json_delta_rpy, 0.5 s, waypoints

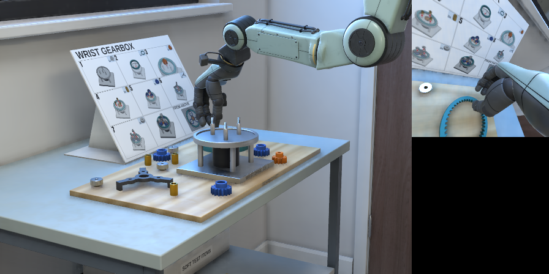R 657 -48 71, -1 1 -100, 92 -38 -1, 25, tips 20 34 148, 30 78 150, 8 79 150, -13 48 80. Camera -422 1288 451, 62 -75 -24, -78 -63 -2

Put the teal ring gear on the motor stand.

{"arm": {"position": {"x": 2.4, "y": -13.5, "z": -6.7}, "rotation": {"roll": -0.4, "pitch": -0.3, "yaw": 0.0}, "grip": 0.23, "thumb": {"thumb_x": 0.2, "thumb_y": -1.2, "thumb_z": 0.2}, "index": {"index_x": -0.1, "index_y": 0.1, "index_z": -0.4}, "middle": {"middle_x": 0.3, "middle_y": 0.0, "middle_z": -0.2}, "ring": {"ring_x": 0.0, "ring_y": -0.4, "ring_z": -0.1}}}
